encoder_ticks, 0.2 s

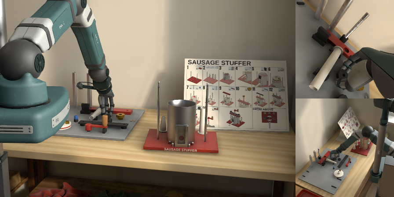R joints -77 59 86 -2 0, 194 644 880, 0 0 -100, 23 97 0, 24, tips 16 27 124, 21 66 125, 4 67 125. Torso joints 730. Base. Camera 411 -1046 1391, -2 97 -25, 100 3 1
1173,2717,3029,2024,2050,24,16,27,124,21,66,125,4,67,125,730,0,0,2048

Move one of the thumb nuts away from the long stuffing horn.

1173,2717,3029,2024,2050,10,16,36,122,21,60,123,5,62,123,730,0,0,2048
